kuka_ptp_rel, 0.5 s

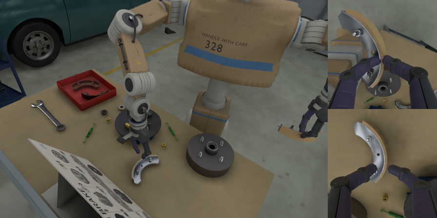R joints 93 18 -126 72 -51 13 -93, 470 -216 79, 4 9 -100, -48 -87 -10, 18, tips 0 -17 146, 0 17 146. L joints 127 48 -120 130 -74 17 -7, 307 310 256, 0 0 -100, 100 9 0, 0, tips 0 7 145, 0 -9 146. Torso joints 574. Base. Camera 933 -22 744, -73 -19 -65, -32 94 8

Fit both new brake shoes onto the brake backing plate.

R: PTP_REL {A1 -1.23, A2 -0.23, A3 -0.25, A4 -0.56, A5 0.81, A6 -0.65, A7 -0.13}
R: GRIP(17.6)
